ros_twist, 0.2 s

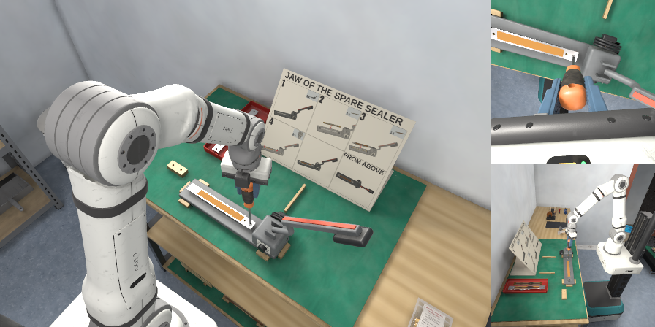R 456 11 217, 2 0 -100, 31 -95 1, 31. Base. Camera 31 -288 978, 51 36 -78, 55 -84 -3

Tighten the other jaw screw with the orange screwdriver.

twist: {linear: {x: 0.001, y: -0.005, z: 0.005}, angular: {x: 0.00, y: 0.00, z: 1.79}}
gripper: {position: 0.022}
cmd_vel: {linear: {x: 0.000, y: 0.000}, angular: {z: 0.00}}
